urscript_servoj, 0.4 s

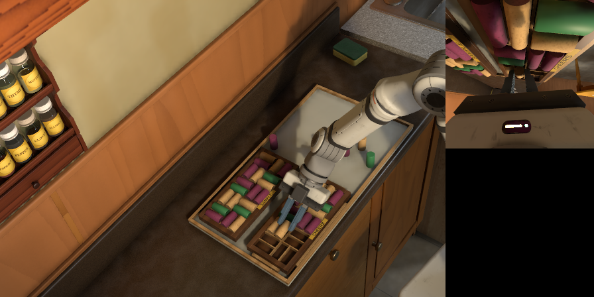R joints -15 19 128 69 44 32, 453 250 957, 2 67 -74, -96 -20 -21, 21. Torso joints 475. Base. Camera -170 787 2174, 56 -36 -74, -66 -74 -14
servoj([-0.2532, 0.3306, 2.2290, 1.1996, 0.7613, 0.5572])
rq_move(207)
set_torso([0.475])
set_base([0.000, 0.000, 0.0000])

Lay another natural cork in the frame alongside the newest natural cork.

rq_move(181)
